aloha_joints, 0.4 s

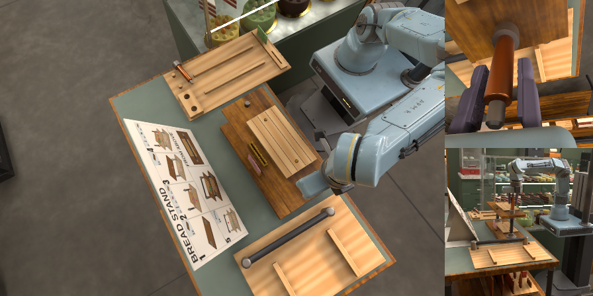R joints -63 51 -65 68 -102 -105 132, 558 334 246, 0 0 -100, -100 5 0, 29. Torso joints 523. Base. Camera 798 332 853, -11 -30 -95, -87 48 -5
[-1.101, 0.884, -1.139, 1.179, -1.783, -1.833, 2.298, 0.41, 0.523, 0.000, 0.000, 0.000]

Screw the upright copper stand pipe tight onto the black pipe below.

[-1.064, 0.838, -1.043, 1.193, -1.893, -1.773, 1.505, 0.41, 0.523, 0.000, 0.000, 0.000]
